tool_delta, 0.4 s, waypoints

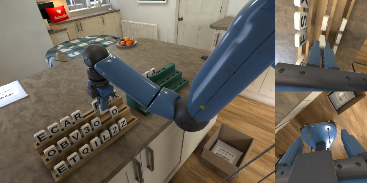R 432 433 701, -3 100 4, 95 1 31, 94. L -171 395 481, -13 98 14, 68 19 -71, 11. Base. Camera 549, -5 57 82, 100 8 0

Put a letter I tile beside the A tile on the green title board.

R501500500500500500500 L566484461500500500489 B500500500
